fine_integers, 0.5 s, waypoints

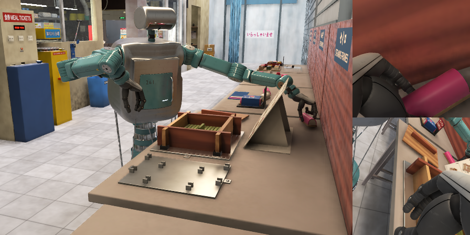R 493 -303 147, 0 0 -100, -19 98 0, 24, tips 15 27 124, 21 66 125, 4 66 125. L 687 581 26, 31 -16 -94, -61 -79 -7, 24, tips 14 -18 125, 15 -68 125, 6 -45 64. Base. Camera 1740 -884 456, -82 52 -25, 54 84 0
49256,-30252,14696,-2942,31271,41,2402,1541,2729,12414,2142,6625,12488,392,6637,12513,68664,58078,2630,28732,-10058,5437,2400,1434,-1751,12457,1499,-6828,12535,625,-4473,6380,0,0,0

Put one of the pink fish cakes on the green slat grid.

49275,-30222,14688,-2943,31269,45,2386,1527,2674,12412,2146,6631,12486,397,6596,12511,63838,58574,7863,28777,-9978,5461,820,1538,-2821,12269,1627,-5881,12319,625,-4487,6263,16,55,-8
